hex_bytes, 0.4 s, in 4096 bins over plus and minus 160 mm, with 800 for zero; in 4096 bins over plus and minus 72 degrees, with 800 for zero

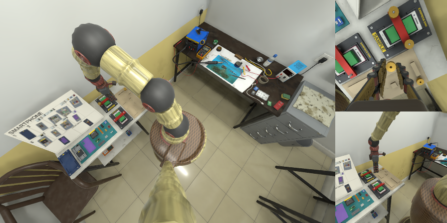R -446 822 443, 0 100 0, -34 0 94, 25. Camera 1736, 0 93 36, 100 0 0

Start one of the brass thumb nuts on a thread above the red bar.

8ED53B8057FB7FD2CCD89
